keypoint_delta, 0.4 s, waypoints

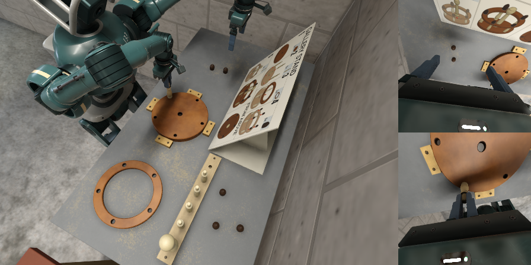R -117 706 637, -1 100 0, -44 0 -90, 10. L 166 571 760, -1 100 0, -44 0 -90, 110. Base. Camera 820, 2 87 49, 100 -2 0

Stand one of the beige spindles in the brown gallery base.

R500499500507500514494500487 L500499500 B500500500
